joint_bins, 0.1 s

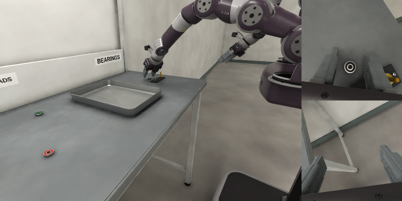R joints 30 -6 36 134 -49 -31 -149, 386 -279 98, 68 5 -73, -9 -98 -15, 94. L joints -5 62 0 71 63 16 103, 714 75 35, 60 -30 -74, -44 -90 1, 46. Torso joints 662. Camera 115 825 269, 57 -73 -39, -79 -61 -1

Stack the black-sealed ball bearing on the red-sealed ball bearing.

128 128 128 128 128 128 128 255 126 133 122 128 98 128 162 124 128
